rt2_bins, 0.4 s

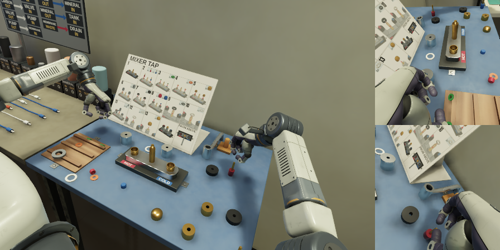R 648 -266 104, -10 11 -99, 76 65 0, 2, tips 18 34 105, 19 58 106, 6 44 74, -10 40 65, -21 39 59. L 554 274 107, -48 -10 -87, -45 88 15, 13, tips 17 -26 106, 18 -65 107, 6 -44 74, -10 -40 66, -21 -39 59. Base. Camera 38 -308 576, 79 31 -53, 43 -89 12

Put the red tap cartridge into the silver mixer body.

0 143 128 113 128 128 128 238 128 128 128 128 128 128 128 128 128 128 128 128 128 128 128 123 140 94 107 144 75 218 128 128 128 128 128 128 128 128 129 128 127 129 128 129 129 128 128 128
